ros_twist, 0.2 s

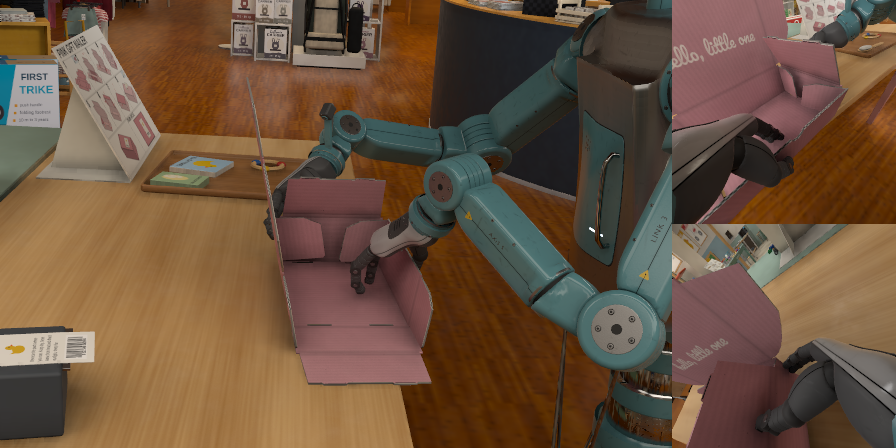R 573 -115 859, -17 95 -27, 86 1 -51, 79, tips 16 4 125, 19 96 125, 4 99 126. L 416 30 815, -29 -40 -87, -95 24 20, 46, tips 18 -50 118, 21 -105 124, 1 -116 122. Base. Camera 578 1314 1310, -4 -95 -31, -100 2 6

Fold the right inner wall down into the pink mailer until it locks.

right_twist: {linear: {x: -0.011, y: 0.031, z: -0.021}, angular: {x: -0.26, y: -0.42, z: -0.42}}
right_gripper: {position: 0.082}
right_thumb: {thumb_x: -0.001, thumb_y: -0.019, thumb_z: 0.001}
right_index: {index_x: 0.002, index_y: 0.010, index_z: 0.001}
right_middle: {middle_x: 0.001, middle_y: 0.007, middle_z: 0.000}
left_twist: {linear: {x: 0.000, y: 0.000, z: 0.000}, angular: {x: 0.00, y: 0.00, z: 0.00}}
left_gripper: {position: 0.029}
left_thumb: {thumb_x: 0.007, thumb_y: -0.039, thumb_z: -0.018}
left_index: {index_x: 0.000, index_y: 0.000, index_z: 0.000}
left_middle: {middle_x: 0.000, middle_y: 0.000, middle_z: 0.000}
cmd_vel: {linear: {x: 0.000, y: 0.000}, angular: {z: 0.00}}
